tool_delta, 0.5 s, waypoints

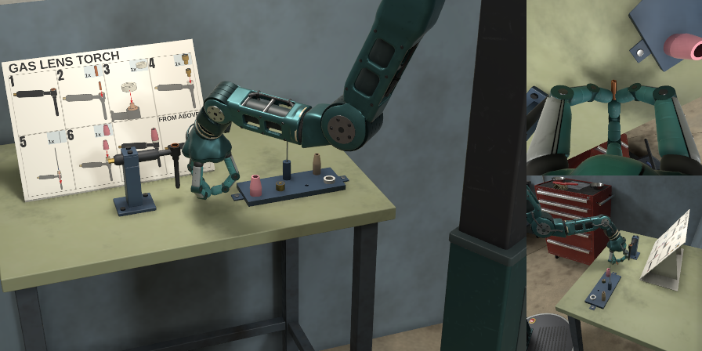R -129 882 1598, 0 100 0, 61 0 -80, 4, tips 0 -12 136, 10 6 136, -7 4 135. Base. Camera 1771, -1 46 89, 100 2 0

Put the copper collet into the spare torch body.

R499497424506478516496t500503499i496496497m500499500 B500500500
